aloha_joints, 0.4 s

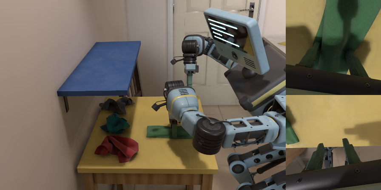R joints 152 56 -84 124 -61 85 -109, 429 -175 108, 1 31 -95, 0 -95 -31, 41. L joints 137 27 -85 103 96 -96 79, 519 90 15, 1 0 -100, 4 -100 0, 60. Torso joints 176. Base. Camera 561 1156 715, 8 -90 -44, -100 -6 -5
[2.386, 0.479, -1.479, 1.804, 1.682, -1.683, 1.375, 0.54, 2.659, 0.979, -1.473, 2.165, -1.069, 1.483, -1.897, 0.37, 0.176, 0.000, 0.000, 0.000]

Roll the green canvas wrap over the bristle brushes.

[2.387, 0.483, -1.478, 1.806, 1.683, -1.686, 1.373, 0.52, 2.659, 0.979, -1.473, 2.164, -1.069, 1.483, -1.897, 0.37, 0.175, 0.000, 0.000, 0.000]
